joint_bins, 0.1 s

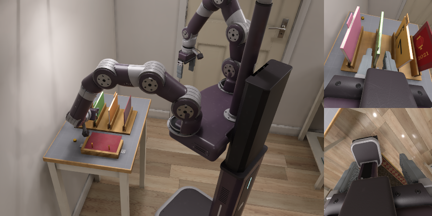R joints 6 7 21 122 0 30 -6, 350 -220 217, 0 0 -100, 0 -100 0, 94. L joints 32 55 26 73 -104 -63 29, 540 259 121, 46 -73 -50, -85 -53 -1, 28. Torso joints 756. Base. Camera -404 932 1018, 49 -63 -61, -76 -65 5

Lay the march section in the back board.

128 128 128 128 128 128 128 255 127 129 128 127 129 129 128 76 128 128 128 128
